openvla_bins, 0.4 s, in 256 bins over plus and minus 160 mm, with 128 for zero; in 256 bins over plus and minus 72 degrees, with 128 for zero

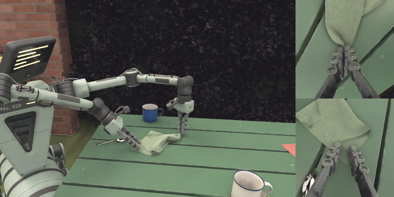R -50 198 952, 67 68 30, 5 36 -93, 22. L 166 154 1056, -1 93 36, -67 -27 69, 2. Camera 553, 1 -93 -36

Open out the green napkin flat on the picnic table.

124 131 122 128 120 126 48 124 121 129 128 129 128 0
